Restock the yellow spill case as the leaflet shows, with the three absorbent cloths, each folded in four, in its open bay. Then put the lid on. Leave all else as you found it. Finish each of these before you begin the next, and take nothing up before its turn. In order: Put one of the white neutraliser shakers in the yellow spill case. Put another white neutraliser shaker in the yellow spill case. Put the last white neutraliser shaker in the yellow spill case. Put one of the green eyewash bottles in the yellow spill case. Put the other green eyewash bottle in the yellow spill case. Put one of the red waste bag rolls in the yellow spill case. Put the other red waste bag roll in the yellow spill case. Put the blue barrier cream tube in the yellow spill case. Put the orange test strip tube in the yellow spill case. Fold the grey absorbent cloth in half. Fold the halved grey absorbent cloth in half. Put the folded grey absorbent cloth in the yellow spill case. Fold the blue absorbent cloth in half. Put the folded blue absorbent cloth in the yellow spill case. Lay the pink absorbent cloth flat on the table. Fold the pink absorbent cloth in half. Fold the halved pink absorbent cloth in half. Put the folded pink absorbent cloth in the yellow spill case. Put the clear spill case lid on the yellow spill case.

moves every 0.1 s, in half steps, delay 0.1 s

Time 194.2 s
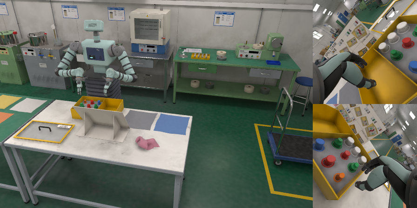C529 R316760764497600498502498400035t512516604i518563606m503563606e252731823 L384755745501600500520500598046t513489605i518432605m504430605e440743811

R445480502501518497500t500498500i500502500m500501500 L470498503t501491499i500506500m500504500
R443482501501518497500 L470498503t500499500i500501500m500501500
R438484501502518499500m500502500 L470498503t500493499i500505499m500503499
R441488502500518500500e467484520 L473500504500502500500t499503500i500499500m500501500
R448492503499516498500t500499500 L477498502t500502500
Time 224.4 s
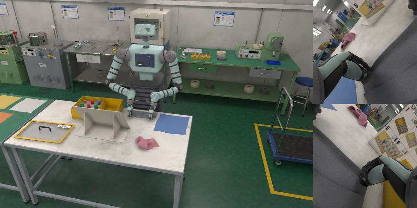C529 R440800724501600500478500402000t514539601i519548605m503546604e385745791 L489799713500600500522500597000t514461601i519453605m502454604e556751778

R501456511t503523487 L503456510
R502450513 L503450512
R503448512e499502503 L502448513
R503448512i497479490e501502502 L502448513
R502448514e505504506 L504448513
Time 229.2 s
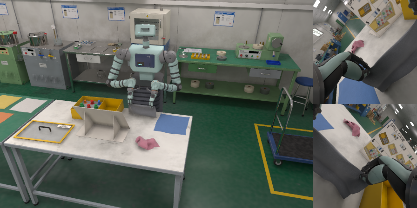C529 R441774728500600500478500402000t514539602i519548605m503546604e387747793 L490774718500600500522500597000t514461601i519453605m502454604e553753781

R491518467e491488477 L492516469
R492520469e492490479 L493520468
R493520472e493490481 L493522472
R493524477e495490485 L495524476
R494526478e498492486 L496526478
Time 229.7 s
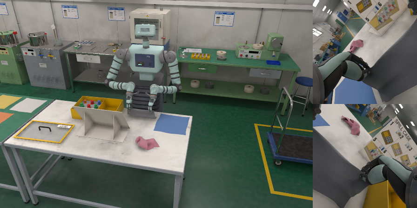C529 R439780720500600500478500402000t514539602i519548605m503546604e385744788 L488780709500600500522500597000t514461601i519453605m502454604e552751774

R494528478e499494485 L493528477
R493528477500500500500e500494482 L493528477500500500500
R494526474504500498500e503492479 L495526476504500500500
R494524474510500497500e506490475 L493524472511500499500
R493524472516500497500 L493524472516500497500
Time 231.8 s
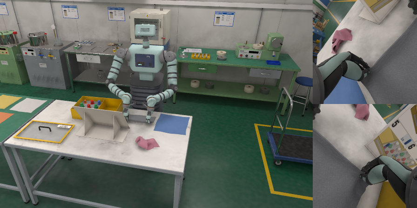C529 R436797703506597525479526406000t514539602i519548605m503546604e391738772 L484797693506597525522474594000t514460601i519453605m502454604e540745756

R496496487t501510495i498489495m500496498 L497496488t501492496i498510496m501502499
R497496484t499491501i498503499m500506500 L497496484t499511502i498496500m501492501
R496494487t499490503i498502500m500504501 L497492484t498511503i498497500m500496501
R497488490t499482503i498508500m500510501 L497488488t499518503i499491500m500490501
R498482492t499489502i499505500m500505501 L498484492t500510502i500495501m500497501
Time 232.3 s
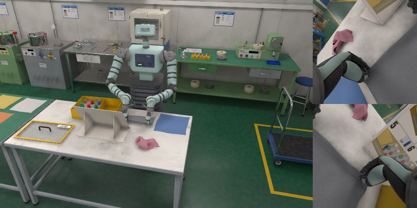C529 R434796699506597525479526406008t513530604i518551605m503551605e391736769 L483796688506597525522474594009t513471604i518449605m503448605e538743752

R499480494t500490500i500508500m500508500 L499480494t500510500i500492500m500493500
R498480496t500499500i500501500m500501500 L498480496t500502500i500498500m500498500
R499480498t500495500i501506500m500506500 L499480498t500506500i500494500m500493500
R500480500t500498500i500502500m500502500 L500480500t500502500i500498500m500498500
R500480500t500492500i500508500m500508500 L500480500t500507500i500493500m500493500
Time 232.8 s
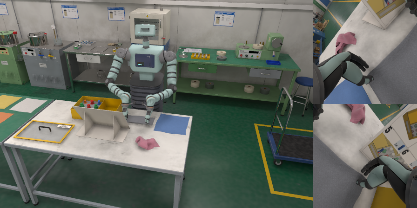C529 R434791698506597525479526406026t513521604i518559605m503559605e391735768 L483792687506597525522474594027t513480604i518441605m503441605e538743751

R500480500t500498500i500502500m500501500 L500480500t500502500i500498500m500498500
R500480500t500493500i500506500m500506500 L501478502t500506500i500494500m500494500
R501480502 L501480502
R501486502t500496500 L501488502e503494492
hold
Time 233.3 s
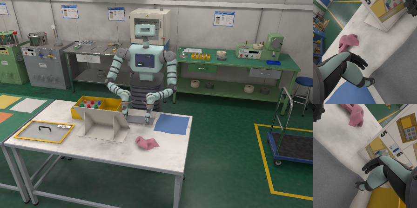C529 R434787697506597525479526406039t513514604i518565605m503565605e390734767 L483787687506597525522474594039t512486604i518435605m503435605e538742750

hold
hold
R502492504497496499500 L504492503
R505486506496490500500 L507486505498500501500
R509478509494484501500e483492502 L512482507496498502500
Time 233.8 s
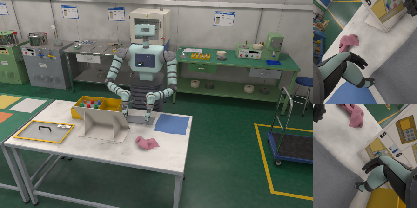C529 R435786698505597524482524405040t513513604i518565605m503566605e389734768 L484786687506597525522475594040t512487604i518434605m503434605e539742751

R512474512493480499500t500499500i500501500m500501500 L518480509494498501500
R513470514490476498500 L523478511492500502500
R516468515488472499500 L526474512492500502500
R516468515488472499500t500499500 L526474512494498501500
R518470514488472499500i500501500 L528474511494498501500
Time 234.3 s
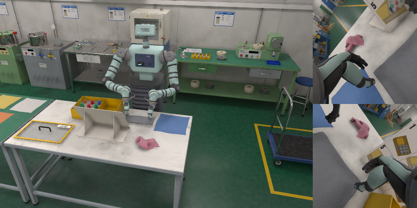C529 R438778701501599515505515401041t512513604i518566605m503567605e383732770 L490780689504598518521481596040t512487604i518434605m503434605e546744755

R518474514488470499500 L526476512493498503500
R518478514488470499500t500499500m500501500 L526476512493498503500
R518482514490472498500 L528476511494498501500
R518484514490472498500i500501500 L529478510494498501500
R518490514490470498500 L528478511492498502500
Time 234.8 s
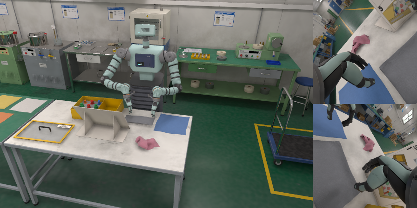C529 R443773704500600504533504406043t512512604i518567605m503567605e378731771 L497774692502599511519489597040t512487604i518434605m503434605e553745760

R518494514491470500500 L528480513492498502500
R518496514496470500500 L530480512492500502500
R519498513499470498500 L528482513494500501500
R519498511499470498500 L528482511494498501500
R519498511500468500500 L529482510492498502500
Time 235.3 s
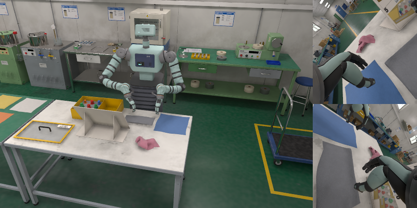C529 R448773707500600500559500419043t512512604i518568605m503567605e376728770 L505770695500600504518496598040t512487604i518434605m503434605e561745766

R521498512500468500500 L530484512494498501500
R521498512500470500500 L530484512496498500500
R521500512502470499500 L530486512
R520500510502468499500 L529486510
R520504510500468500500 L531486509
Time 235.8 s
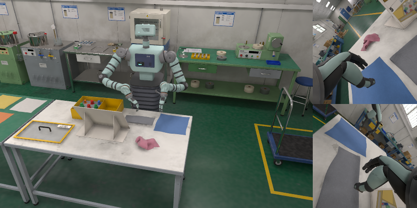C529 R454774710500600500581500441043t512512604i518568605m503567605e376724766 L514766697500600500517500599040t512487604i518434605m503434605e568744771

R523504511500470500500 L532488511e532488511
R521506512500468500500 L532488511
R521508512499468498500 L532488511
R520508510500472500500 L528490511
R517506507500476500500 L525492510500500500500
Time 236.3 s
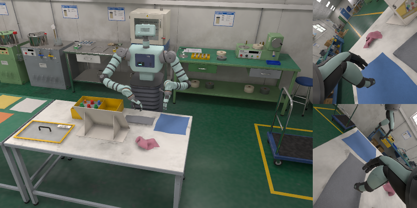C529 R460776712500600500594500467043t512512604i518568605m503567605e380722761 L522764700500600500517500599040t512487604i518434605m503434605e575741775

R512506507500482500500 L519492507
R510504506500488500500 L513494505
L506496504
R499498503
hold
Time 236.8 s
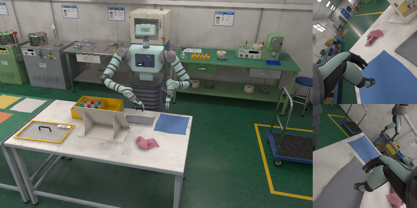C529 R463778713500600500597500476043t512512604i518568605m503567605e382722760 L526763701500600500517500599040t512487604i518434605m503434605e578740776

hold
hold
hold
R498498501
L497496504
R499498503
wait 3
R497502499
R497510495500498500500
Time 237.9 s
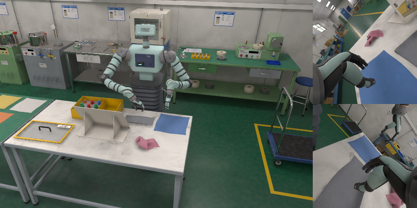C529 R462778713500600500597500476043t512512604i518568605m503567605e382723760 L525763701500600500517500599040t512487604i518434605m503434605e578740776

R498518492
R497524490500498500500
R497530490500496500500
R497534490
R497536495500498500500
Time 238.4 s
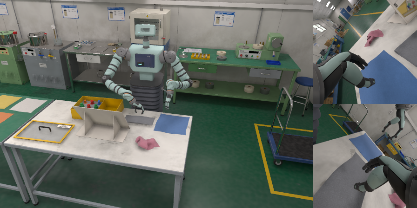C529 R462785710500600500598500479043t512512604i518568605m503567605e387725760 L525763701500600500517500599040t512487604i518434605m503434605e578740776

R498534496
R499530498500498500500
R498528501
R499522503
R499514503
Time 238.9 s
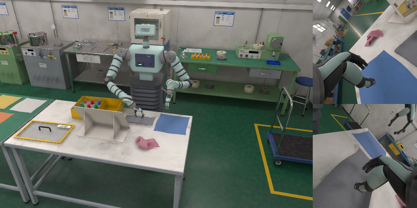C529 R462795709500600501598500481043t512512604i518568605m503567605e391729761 L526763701500600500517500599040t512487604i518434605m503434605e578740776

hold
hold
hold
R499502503
R499508503
R498508501
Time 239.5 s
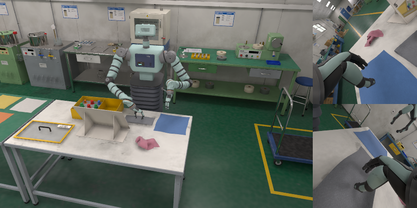C529 R462797709500600501598500480043t512512604i518568605m503567605e392730761 L525763701500600500517500599040t512487604i518434605m503434605e578740776

R498506501
hold
R499500503
hold
R499500503
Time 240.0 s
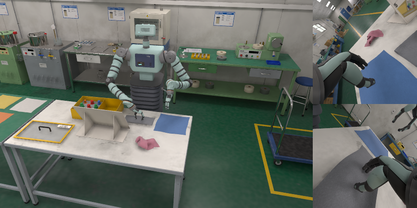C529 R462799709500600501598500480043t512512604i518568605m503567605e393730761 L526763701500600500517500599040t512487604i518434605m503434605e578740776

hold
R499500503
hold
R501500502
Rt500503500i500498500m500499500
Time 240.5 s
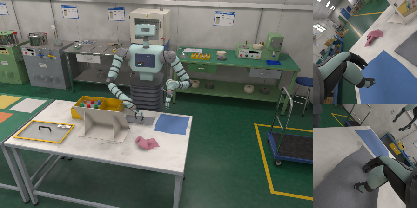C529 R462799709500600501598500480043t512512604i518568605m503567605e393731762 L526763701500600500517500599040t512487604i518434605m503434605e578740776

R499500503t501508499i500495500m500497499
Rt500502500i500499500m500499500
Rt501511498i500493499m500496499
R498500501t502523494i500485497m500491498
Rt503533488i499477494m500487497
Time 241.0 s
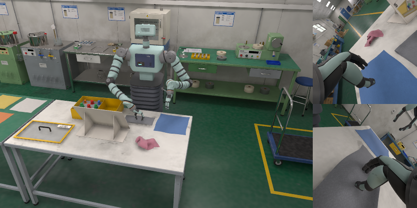C529 R462800709500600501598500480032t513519604i518563605m503565605e393731762 L526763701500600500517500599040t512487604i518434605m503434605e578740776

R499500503t502524492i499483496
R499500503t498482505i500511503m500504502
R499496503
Ri501514503
Ri501510501m500505501
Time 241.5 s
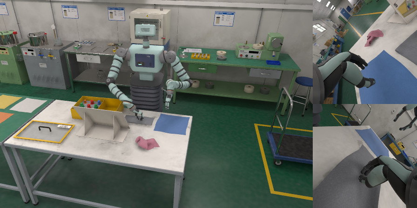C529 R462800709500600501598500480023t513523604i517558605m503560605e393731762 L525763701500600500517500599040t512487604i518434605m503434605e578740776

Rt500493500i501507501
Rt500494500i501506500m500503501
Rt500494500
hold
Rt500498500i500504500
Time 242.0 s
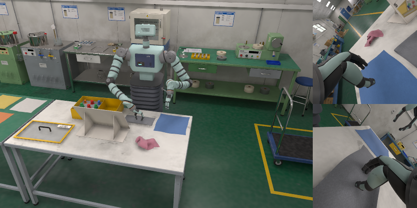C529 R462800709500600501598500480036t512515604i518565605m503563605e393731762 L525763701500600500517500599040t512487604i518434605m503434605e578740776

Rt500504500i499499500m500499500
R499496503t501513498i499492499m500497499
R499494503500502500500t502520496i499487498m500494499
Rt501515497
R498496501498502501500t501507498i500496499m500498499
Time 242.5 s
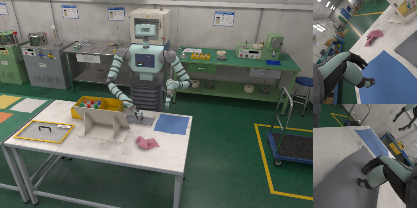C529 R462800709500600501598500480014t514530602i517556604m503558604e393731762 L525763701500600500517500599040t512487604i518434605m503434605e578740776

R499494503t499496501i500501501m500500501
R501496502500502500500t499484503i500509502m500507501
Rt499477503i500515502m500513501
R501498502499502498500
hold
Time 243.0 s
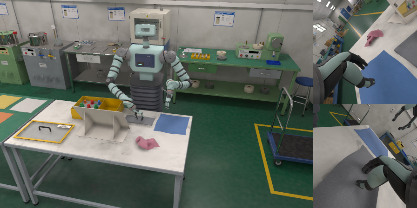C529 R462799709500600500598500478042t513513605i517567606m503568605e393731762 L526763701500600500517500599040t512487604i518434605m503434605e578740776

hold
hold
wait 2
R498496501
R496496502
hold
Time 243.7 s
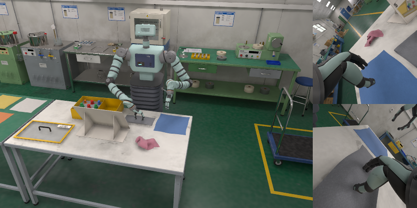C529 R462799709500600500597500478050t513508604i517570606m503571605e392731762 L526763701500600500517500599040t512487604i518434605m503434605e578740776

hold
hold
R499502503
R499510503
R499512503
R499512503
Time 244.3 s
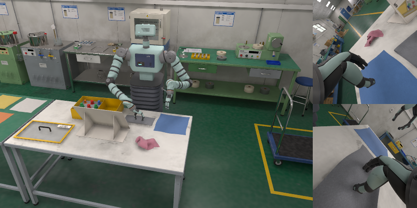C529 R462800709501600500597499478050t513508604i517570605m503570605e393731762 L526763701500600500517500599040t512487604i518434605m503434605e578740776

R498508501i501501500
R498506501501500502500
R498504501i501502500m500501501
hold
hold
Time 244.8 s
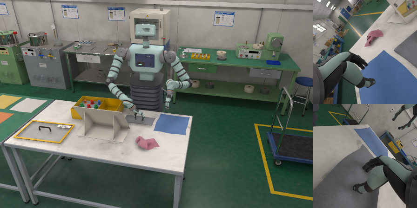C529 R462800709500600500597500478050t513508604i518570605m504570605e393731762 L525763701500600500517500599040t512487604i518434605m503434605e578740776

R497502504
Rt499501500
R499504503
Ri500501500
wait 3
Rt500509500i500495500m500497500
Rt501516498i499490499m500495499
Rt501521497i499486499m500493499
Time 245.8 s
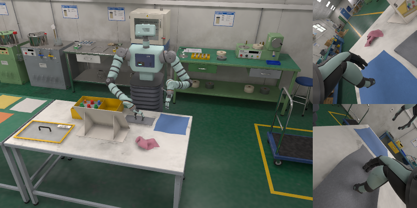C529 R462800709500600500597500477043t513513604i518568605m503569605e393731762 L526763701500600500517500599040t512487604i518434605m503434605e578740776

Rt502520496i499486498m500492499
Rt501510498i500491499m500493500
Rt500502500i500496500
Rt499495502i501502501m500500501
Rt499488502i501507501m500503501
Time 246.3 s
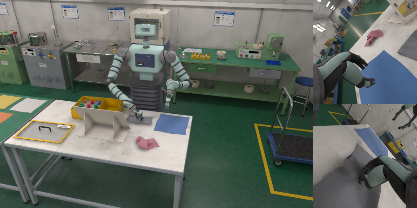C529 R462800709500600500597500477017t514528602i517556604m504560604e393731762 L526763701500600500517500599040t512487604i518434605m503434605e578740776

Rt499485502i501509501m500505501
Rt499486502i500510501m500505501
Rt499488501i500509501m500505501
Rt500491501i500507501m500504501
hold
